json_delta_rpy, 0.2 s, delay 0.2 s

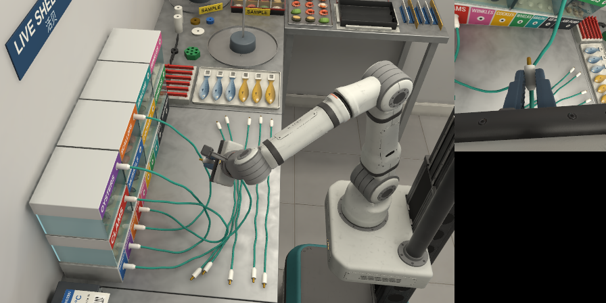R 550 108 229, 53 -57 -62, -19 -80 57, 13. Base. Camera 423 950 1181, 6 -68 -73, -99 -10 1

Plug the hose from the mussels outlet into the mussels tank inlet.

{"arm": {"position": {"x": 42.1, "y": -20.0, "z": -14.8}, "rotation": {"roll": -3.9, "pitch": 0.9, "yaw": 4.0}, "grip": 0.00}}
